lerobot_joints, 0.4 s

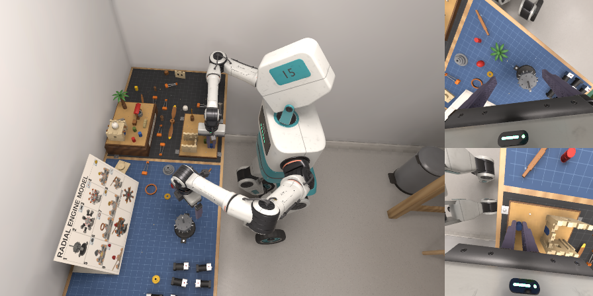R joints 93 38 -99 122 -92 83 2, 358 -122 35, 0 0 -100, 99 -14 0, 16. L joints 133 38 -133 95 -58 76 -104, 481 240 167, 0 0 -100, -59 81 0, 128. Torso joints 300. Base. Camera 426 681 1314, -8 -52 -85, -100 9 4
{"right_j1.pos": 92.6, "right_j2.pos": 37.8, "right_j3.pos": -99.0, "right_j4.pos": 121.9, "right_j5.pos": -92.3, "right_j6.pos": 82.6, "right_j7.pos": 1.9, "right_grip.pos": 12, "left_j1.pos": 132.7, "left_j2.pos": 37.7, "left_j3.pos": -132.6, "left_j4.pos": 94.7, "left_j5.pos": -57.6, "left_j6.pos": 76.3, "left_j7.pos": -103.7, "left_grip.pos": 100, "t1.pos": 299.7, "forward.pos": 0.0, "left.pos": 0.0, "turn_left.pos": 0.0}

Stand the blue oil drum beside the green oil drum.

{"right_j1.pos": 90.3, "right_j2.pos": 37.4, "right_j3.pos": -100.5, "right_j4.pos": 121.0, "right_j5.pos": -95.2, "right_j6.pos": 81.0, "right_j7.pos": 1.7, "right_grip.pos": 7, "left_j1.pos": 132.3, "left_j2.pos": 37.4, "left_j3.pos": -132.5, "left_j4.pos": 94.1, "left_j5.pos": -57.5, "left_j6.pos": 76.4, "left_j7.pos": -104.0, "left_grip.pos": 100, "t1.pos": 299.2, "forward.pos": -0.1, "left.pos": 0.0, "turn_left.pos": 0.0}
